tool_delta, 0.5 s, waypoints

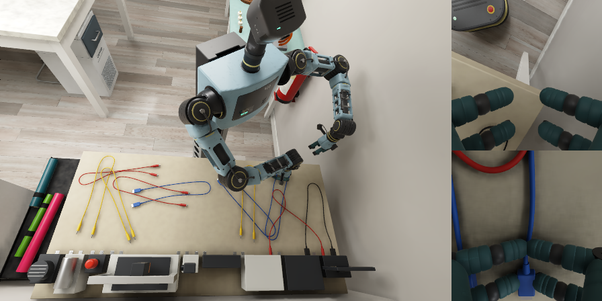R 398 994 381, 0 100 0, -96 0 28, 0, tips 19 -6 107, 19 6 107, -19 13 107, -19 -14 107. L 594 884 490, -1 100 0, 91 1 42, 22, tips 19 19 109, 19 -19 109, -19 -19 109, -19 19 109. Base. Camera 984, 11 88 46, 99 -13 0

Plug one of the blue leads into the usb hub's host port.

R501500453500500510500t500510493i500485488m500485489r500515489 L498496500500500492504t500502500i500498500m500498500r500502500 B500500500
